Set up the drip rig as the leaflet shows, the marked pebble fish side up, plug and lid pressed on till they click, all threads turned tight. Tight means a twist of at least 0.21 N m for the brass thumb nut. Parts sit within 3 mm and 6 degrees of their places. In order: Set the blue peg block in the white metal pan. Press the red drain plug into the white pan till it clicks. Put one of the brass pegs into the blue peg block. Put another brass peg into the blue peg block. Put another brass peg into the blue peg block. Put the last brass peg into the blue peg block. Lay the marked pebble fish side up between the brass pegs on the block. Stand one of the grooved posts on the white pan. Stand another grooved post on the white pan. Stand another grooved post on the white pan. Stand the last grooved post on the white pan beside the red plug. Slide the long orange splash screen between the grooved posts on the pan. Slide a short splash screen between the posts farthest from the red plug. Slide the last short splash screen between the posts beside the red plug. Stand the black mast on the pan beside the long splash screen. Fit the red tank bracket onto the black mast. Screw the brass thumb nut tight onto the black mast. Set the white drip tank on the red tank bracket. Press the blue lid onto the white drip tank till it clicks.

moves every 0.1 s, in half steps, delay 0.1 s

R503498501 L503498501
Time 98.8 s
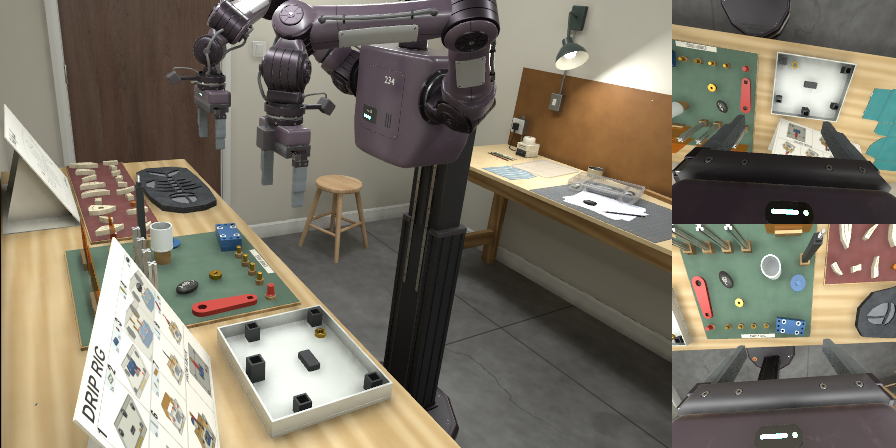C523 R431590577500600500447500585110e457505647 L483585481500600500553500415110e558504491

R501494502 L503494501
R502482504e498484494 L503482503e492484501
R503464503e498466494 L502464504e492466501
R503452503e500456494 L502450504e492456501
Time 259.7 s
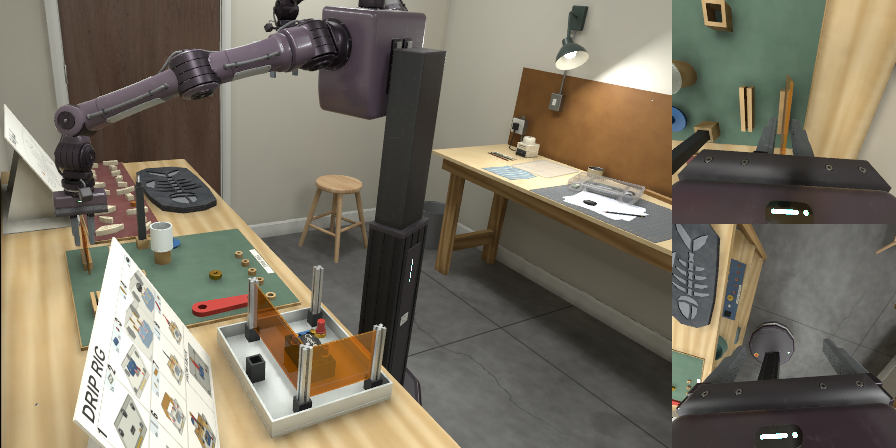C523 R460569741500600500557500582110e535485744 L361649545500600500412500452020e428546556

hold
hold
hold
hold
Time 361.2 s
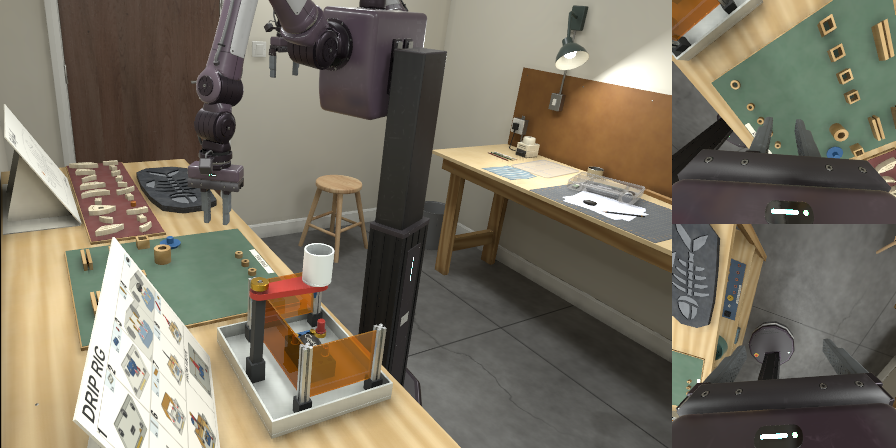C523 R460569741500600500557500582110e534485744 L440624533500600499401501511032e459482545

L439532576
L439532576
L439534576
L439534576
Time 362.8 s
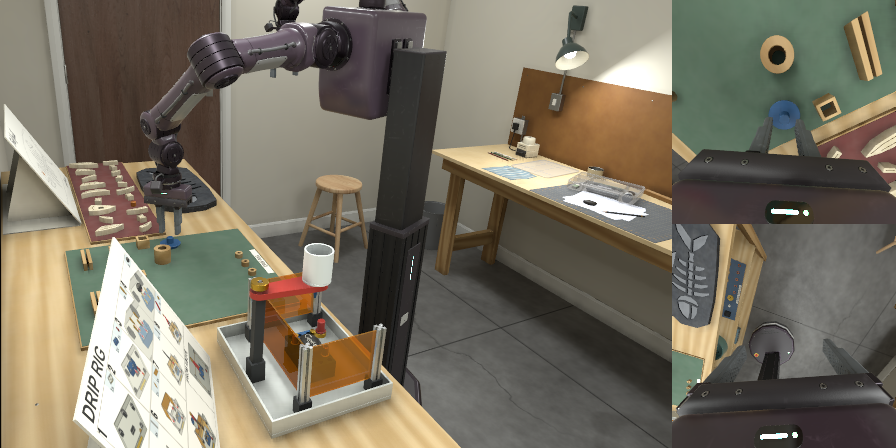C523 R460569741500600500557500582110e535485744 L403653577500600499401500511032e444536536

hold
hold
L502496499
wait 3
L502516499
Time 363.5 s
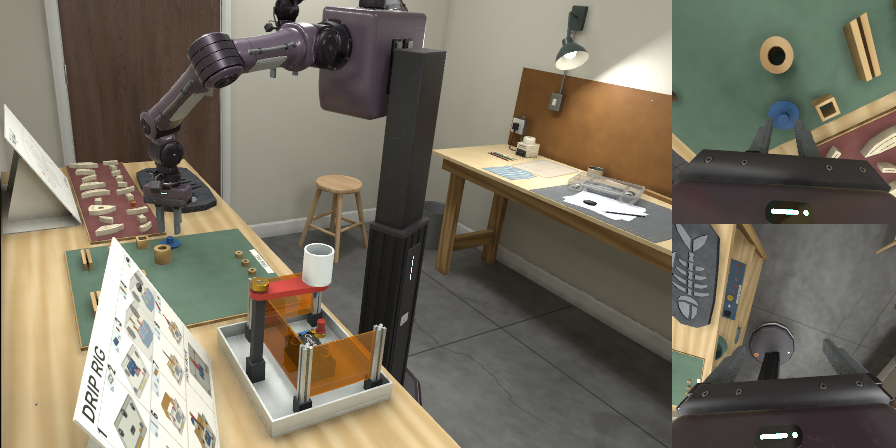C523 R460569741500600500557500582110e535485744 L403653577500600499401500511032e444535536

L504532498
L504532500
L504524500
L503512501
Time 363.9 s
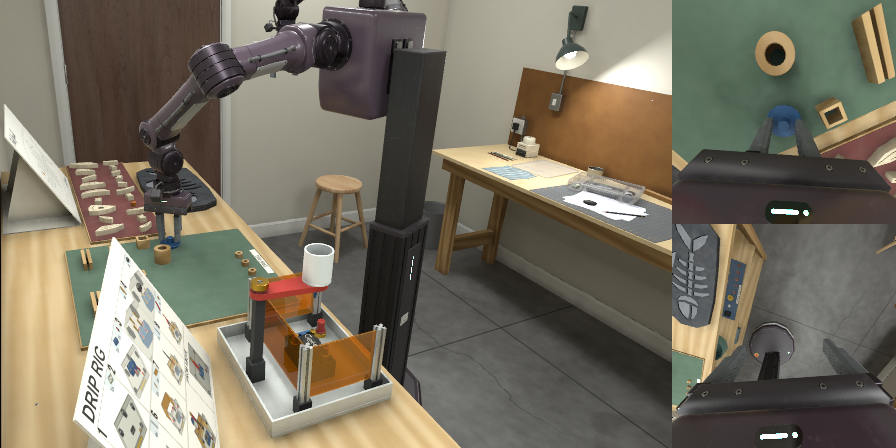C523 R460569741500600500558500582110e535485744 L403659576500600499401500510032e444542537

hold
hold
L504498500500500500468
hold
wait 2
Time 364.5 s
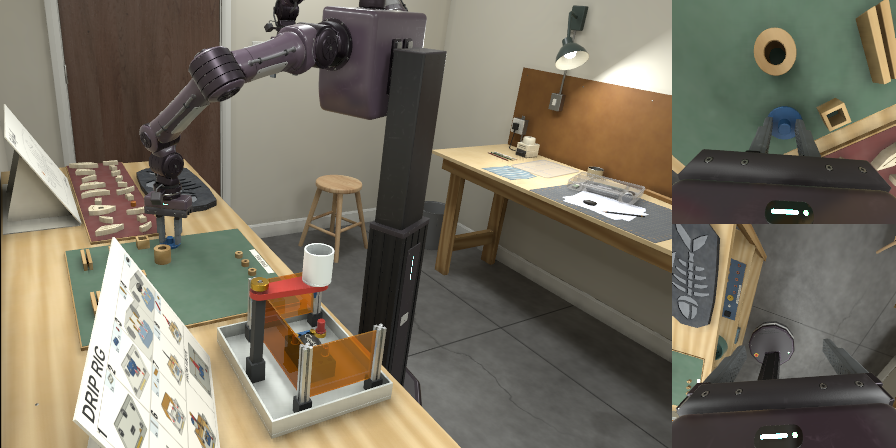C523 R460569741500600500558500582110e535485744 L403660577500600499401501511032e444542537

hold
hold
hold
hold
L505478496
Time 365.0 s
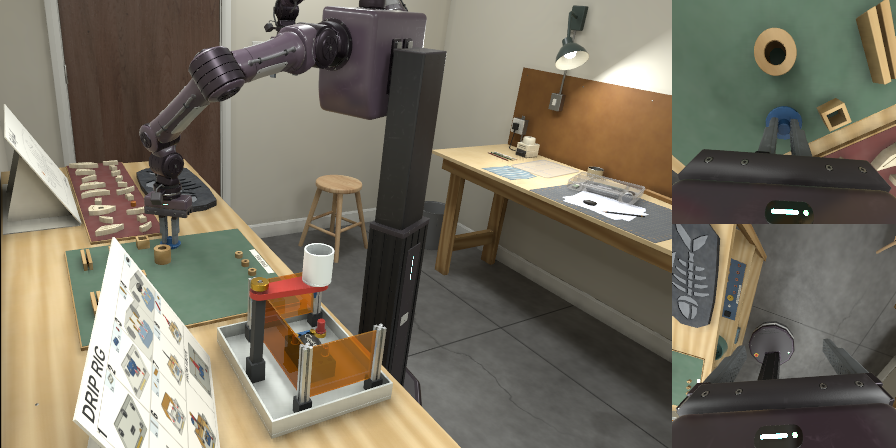C523 R460569741500600500557500582110e535485744 L403660577501600499401501511016e444542537

L509458490
L522442475
L539436460
L553436445
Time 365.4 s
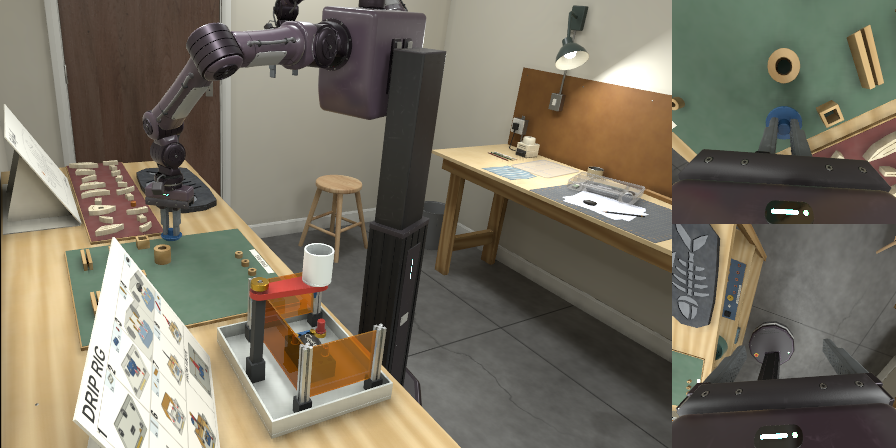C523 R460569741500600500557500582110e535485744 L407649571500600499401500511016e444524536

L562444435
L564450430
L565456427
L565458427
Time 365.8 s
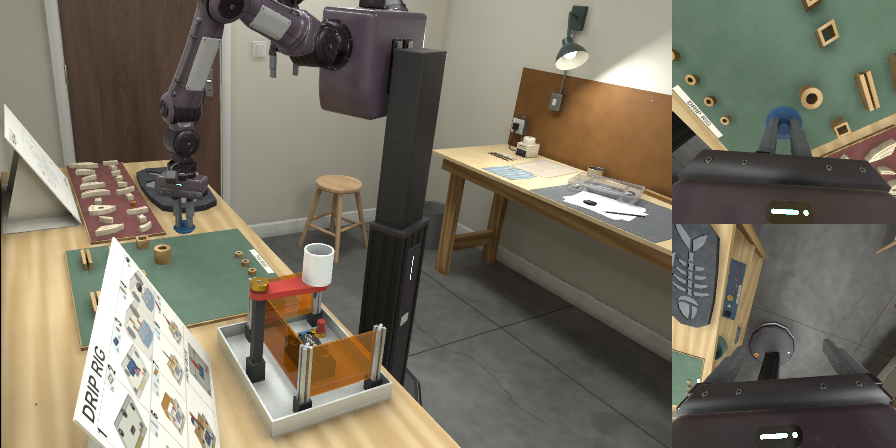C523 R460569741500600500558500582110e535485744 L421638556500600499401500510016e448499541

L566458425
L566458425
L567460426498500501500
L567460428
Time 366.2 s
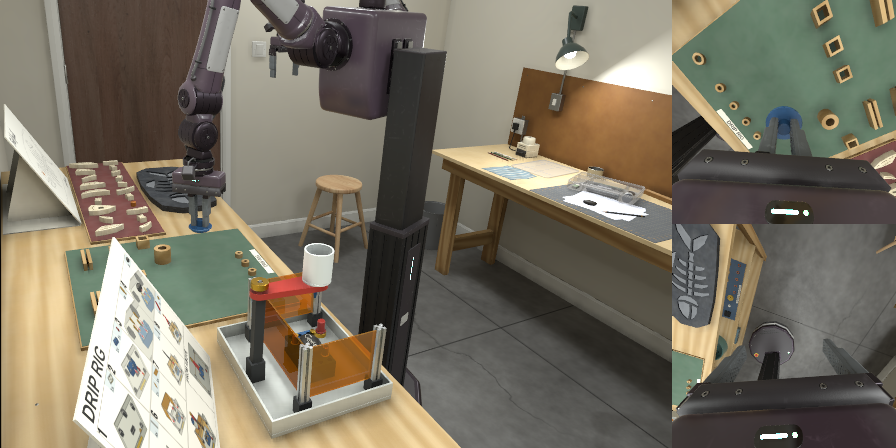C523 R460569741500600500557500582110e535485744 L435629540500600499401500510016e454486546

L565460427
L567460426
L566460425
L567460426
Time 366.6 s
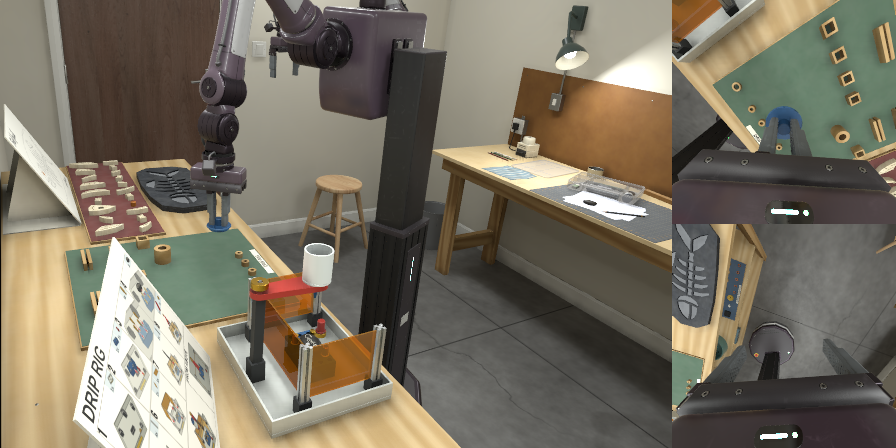C523 R460569741500600500557500582110e534485744 L449620523500600499401500510016e459479548

L567460426
L565458427
L567458426
L567460426499500503500
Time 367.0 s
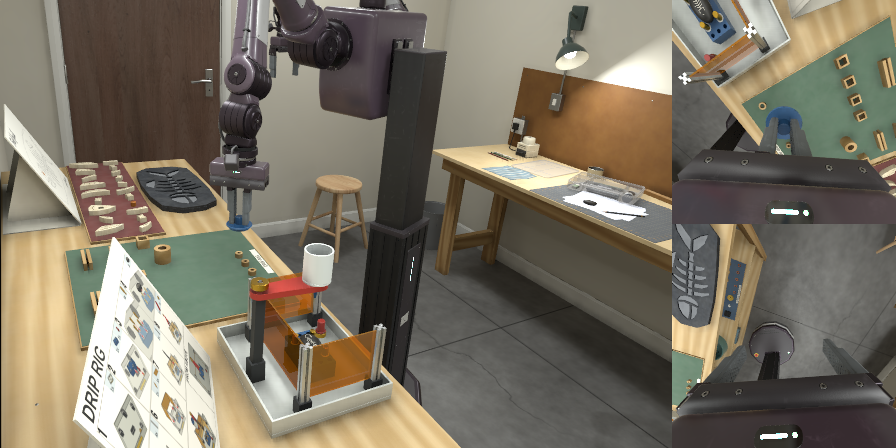C523 R460569741500600500557500582110e534485744 L463611507500600499401500511016e464476549

L567460426
L567460426
L567460426
L565460427
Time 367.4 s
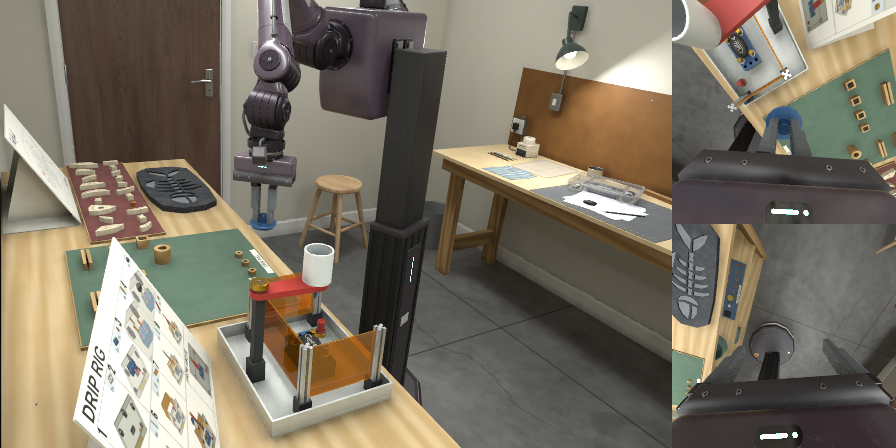C523 R460569741500600500557500582110e534485744 L477603491499600499401499511016e469477545

L565460427
L567460426
L567462426
L565470427e558518473
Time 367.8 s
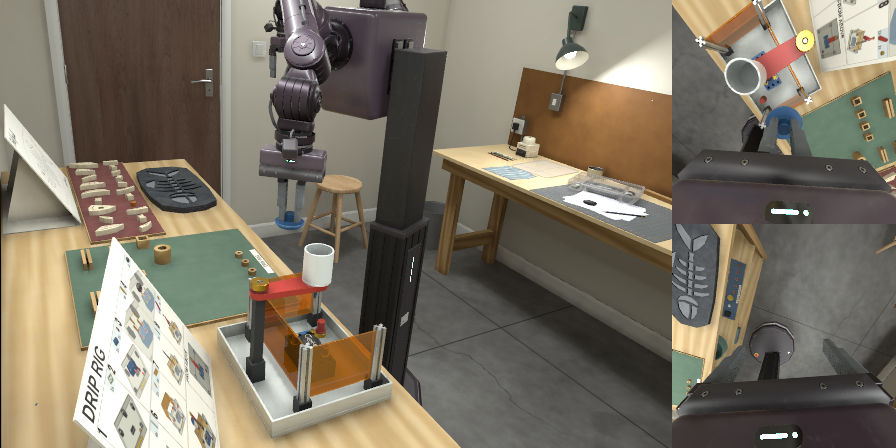C523 R460569741500600500557500582110e534485744 L491594474499600499401499511016e478480540

L560482431498500501500e579518476
L549502447e573522478
L535518466e552524480
L517524484e528520484
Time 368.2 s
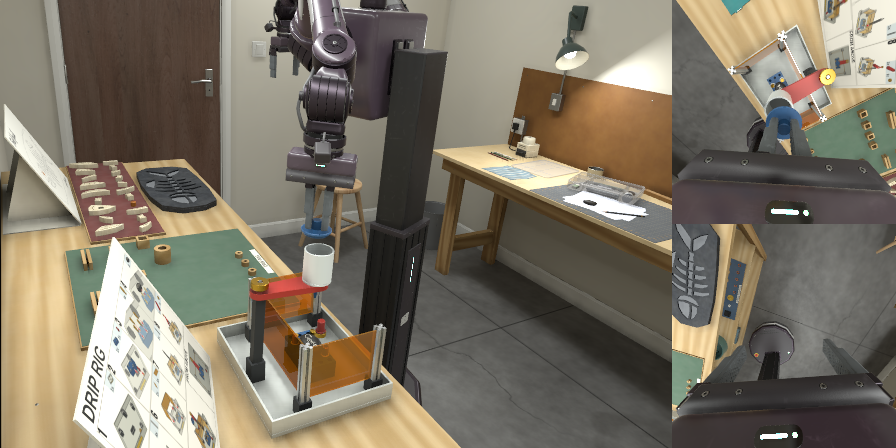C523 R461569741500600500557500582110e534485744 L502594462498600498401498511016e493485535

L505520496e511514489
L500512500
hold
hold
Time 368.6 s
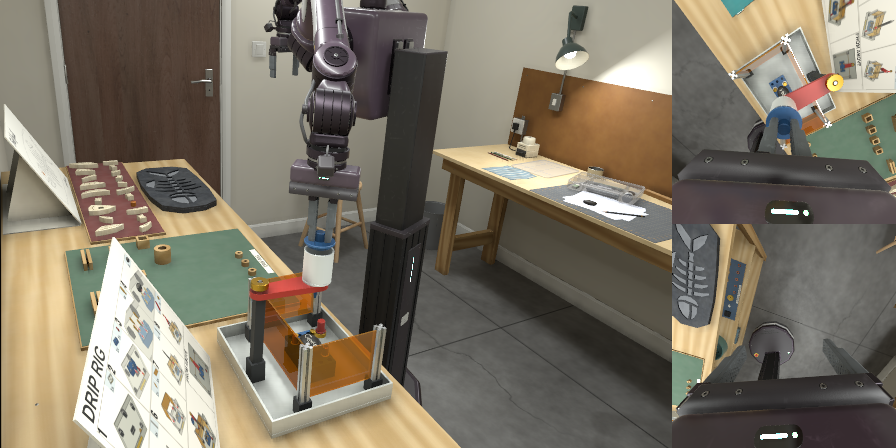C523 R460569741500600500557500582110e534485744 L502597462499600498401499511016e495486533

hold
hold
hold
L503500501
hold
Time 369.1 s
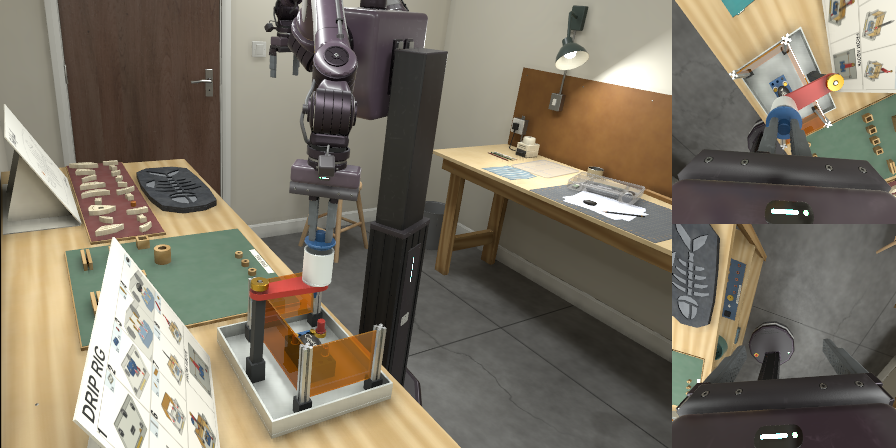C523 R460569741500600500558500582110e534485744 L502597462498600498401499511016e495486533

hold
hold
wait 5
L503500503
L504502505
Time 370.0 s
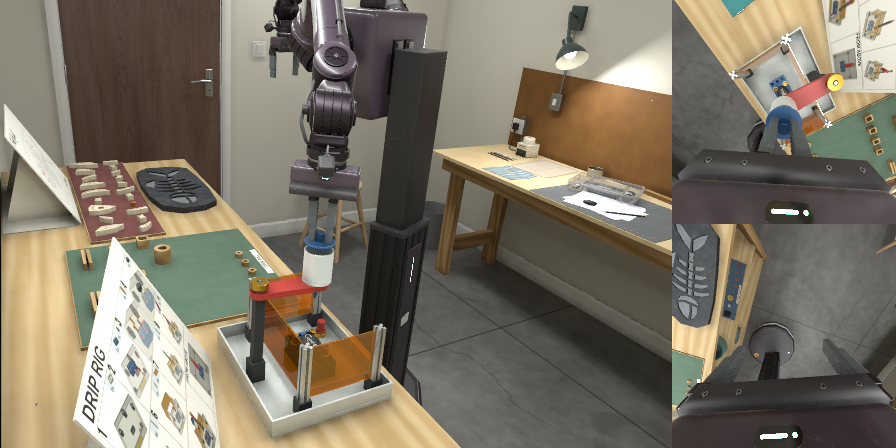C523 R460569741500600500558500582110e534485744 L502597462499600498401499511016e495486533

L504502505
L503504503
L503506501
L502508499
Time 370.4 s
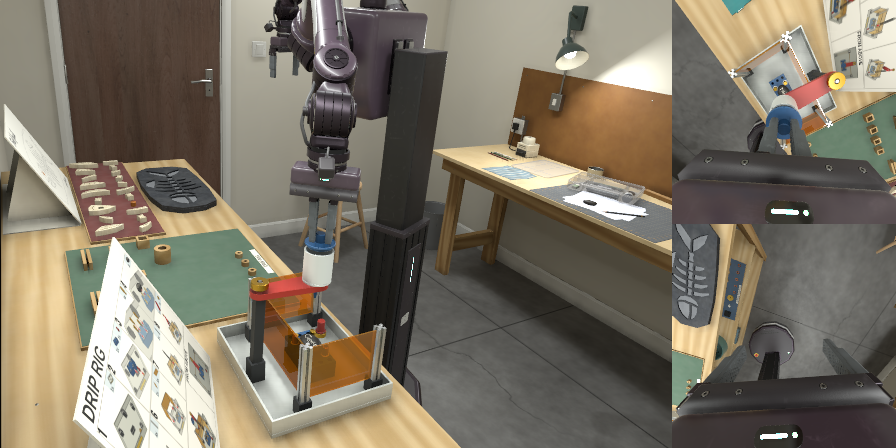C523 R460569741500600500557500582110e534485744 L502599463498600498401499511016e495487533

L504510498
L504510500
L504510500e509506496
L503508501e512506497
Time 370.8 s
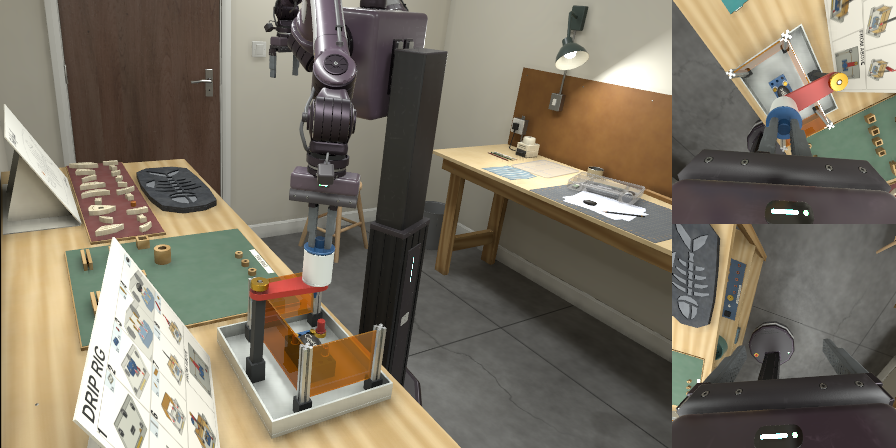C523 R460569741500600500557500582110e534485744 L503601462499600498401499511016e496488532

L503512501
L501518502
L500520500
L500524500
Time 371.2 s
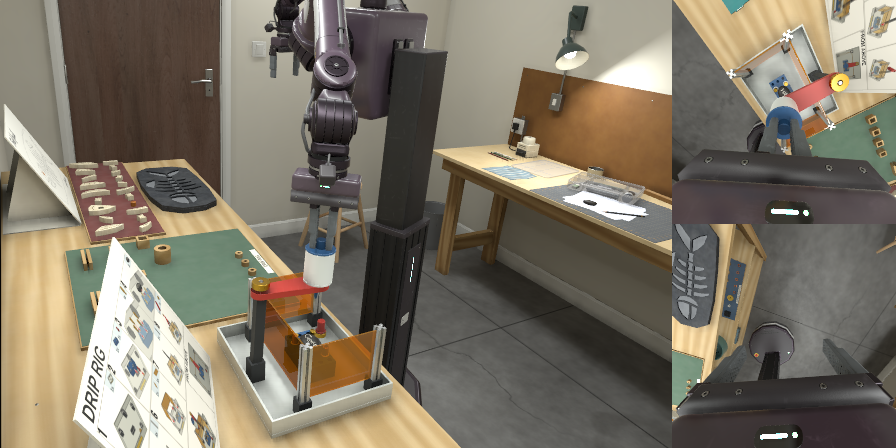C523 R460569741500600500558500582110e534485744 L503601463498600497401498510016e497489532

L498526501
L500502496
L498502496
hold
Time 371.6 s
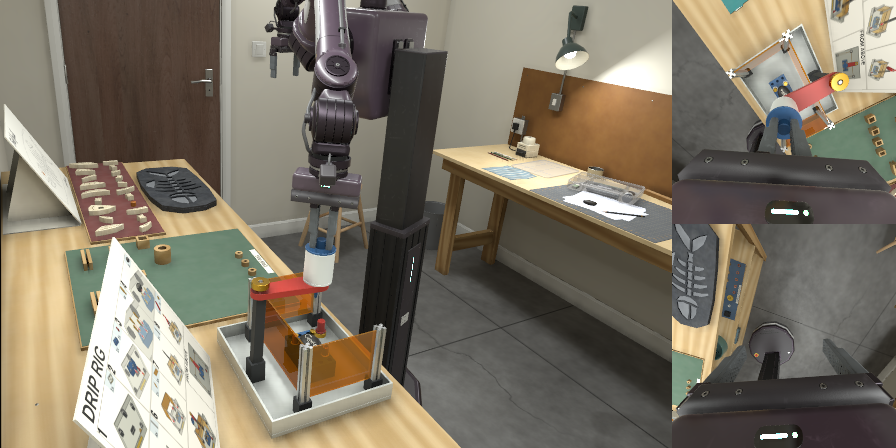C523 R460569741500600500558500582110e534485744 L503601462498600498401498511016e497489532

hold
hold
hold
L502500499
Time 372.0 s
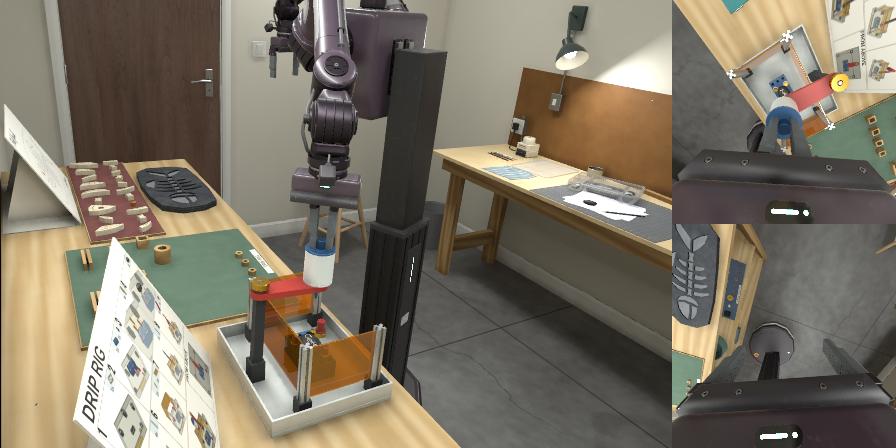C523 R460569741500600500557500582110e534485744 L503601462498600498401498510016e497489532

hold
hold
hold
L503498501500500500500
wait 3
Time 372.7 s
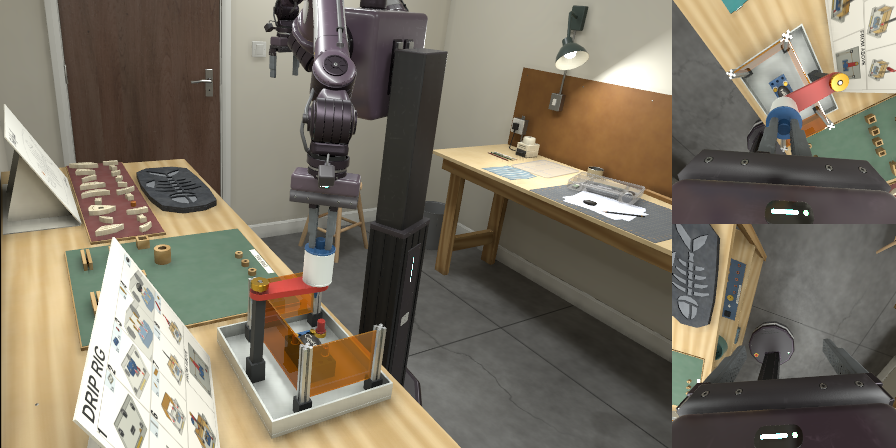C523 R460569741500600500557500582110e534485744 L503601462498600498401499511016e497488532

hold
L504500500500500500516
hold
hold
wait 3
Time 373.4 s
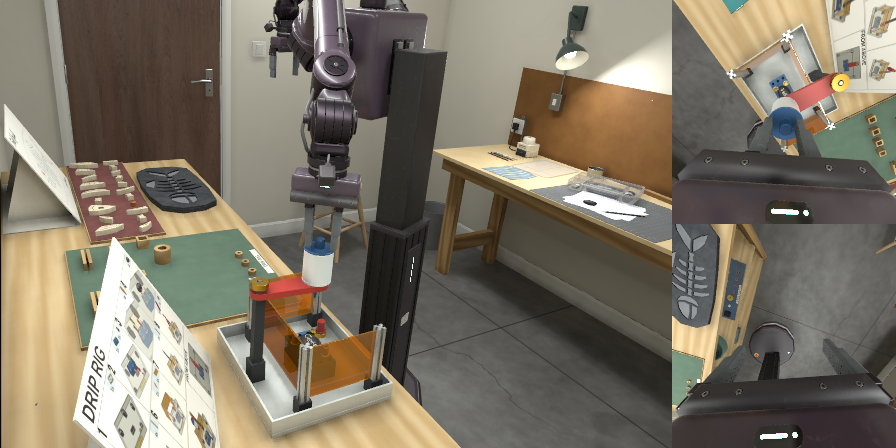C523 R460569741500600500557500582110e534485744 L503601462499600499401499511032e497488532

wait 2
L501484502
L500468504500500500508
L500450504
L495440509498500501515
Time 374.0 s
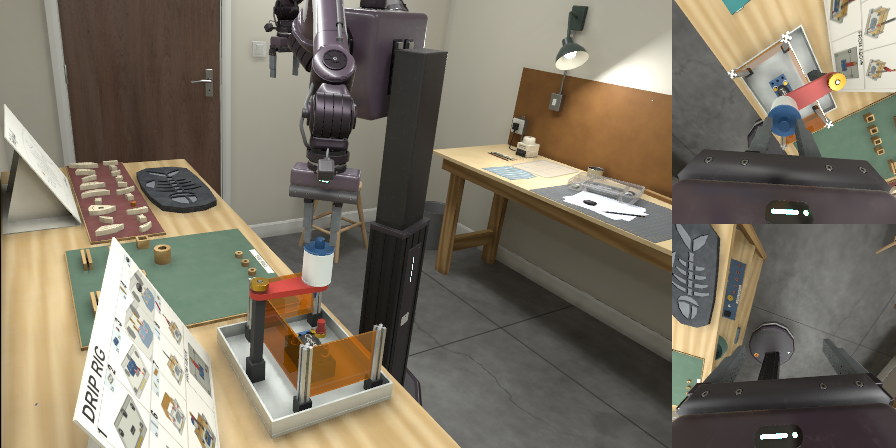C523 R460569741500600500557500582110e534485744 L502596463499600499401499511032e496485535

L481444521
L464458537501500502511e466460534
L447472550e448462535
L436484559502500499508e440466538
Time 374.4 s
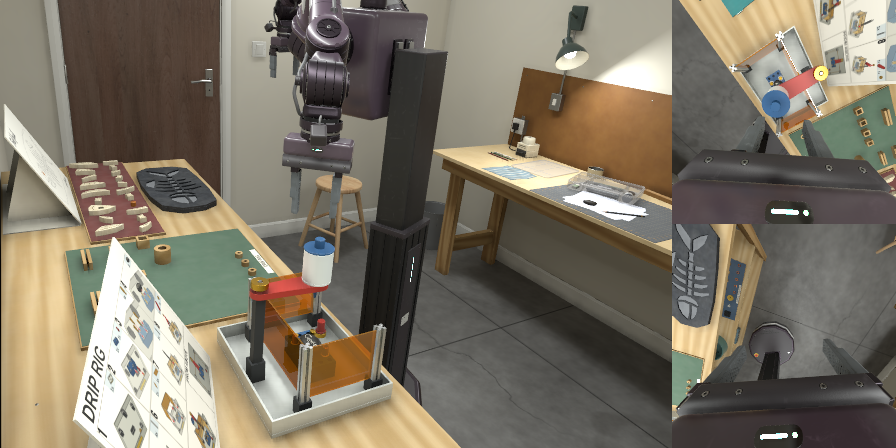C523 R461569741500600500558500582110e534485744 L496585468498600498401499511055e489475542

L438494559e444472537
L448498552501500502507e450480532
L464498537e464488524
L478498525e477492516
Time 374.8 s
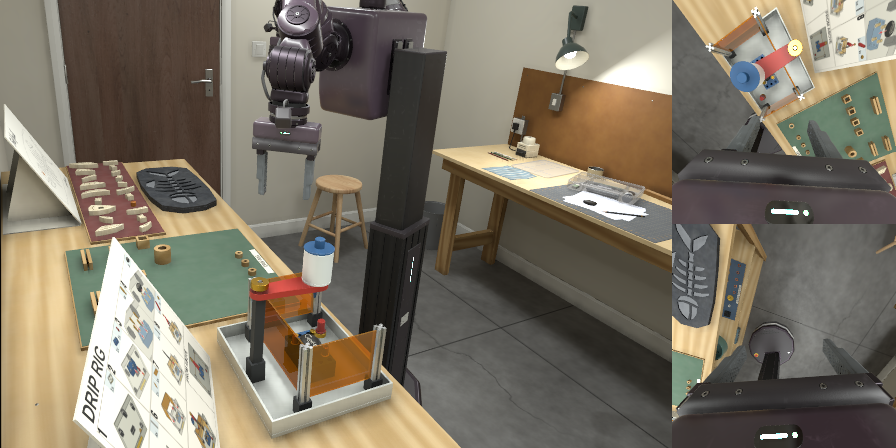C523 R460569741500600500557500582110e534485744 L483584480499600498401499511070e478471549

L492498512
hold
L502500499
hold
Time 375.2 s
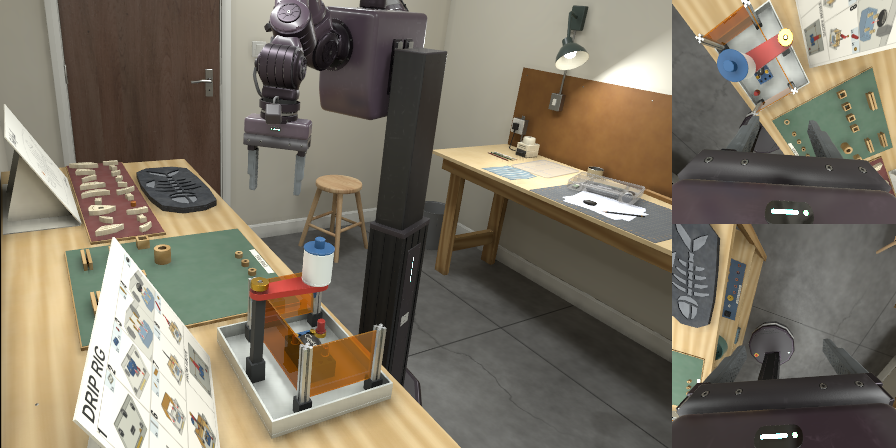C523 R460569741500600500558500582110e534485744 L480584482498600498401498510070e477470550

hold
hold
hold
L503498503
hold
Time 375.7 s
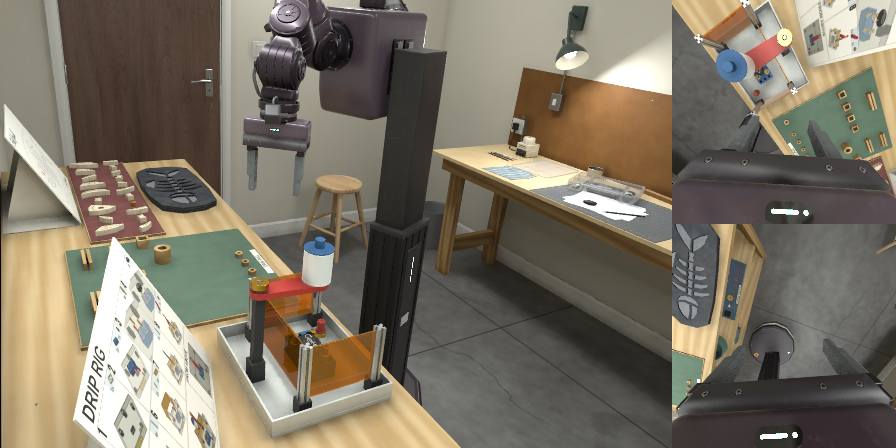C523 R460569741500600500557500582110e534485744 L480584482498600498401498511070e477470551

hold
hold
hold
hold
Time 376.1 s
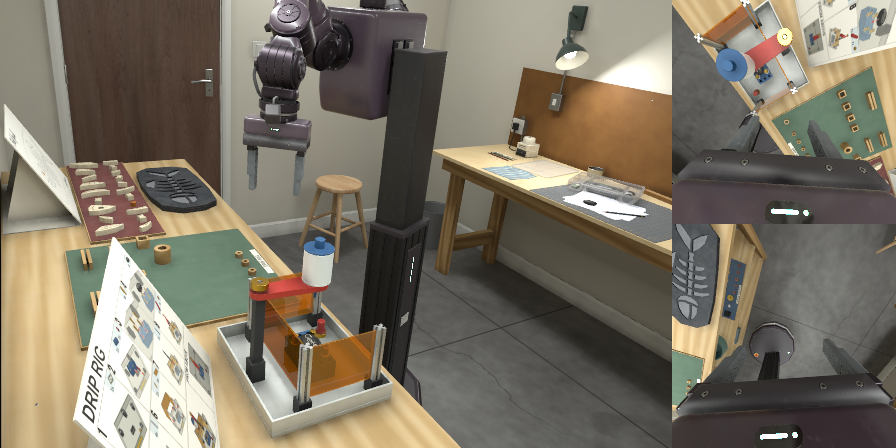C523 R460569741500600500558500582110e534485744 L480584483498600498401498511070e477470551

hold
hold
hold
hold
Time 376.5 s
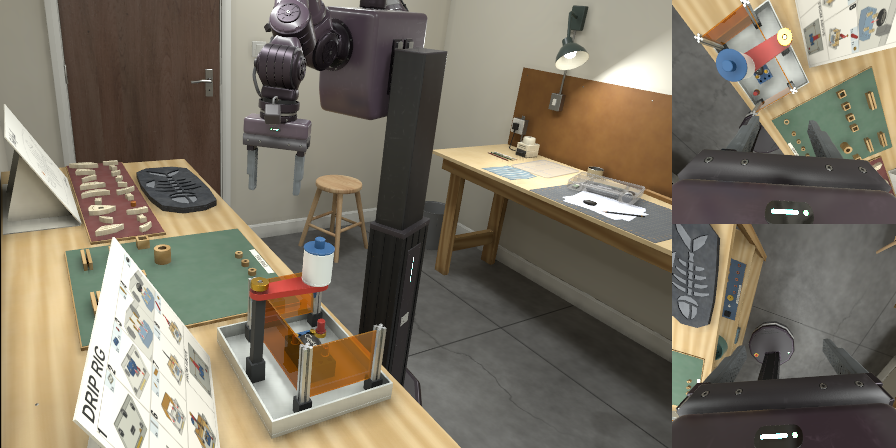C523 R460569741500600500557500582110e534485744 L480584483498600498401498511070e477470551

done
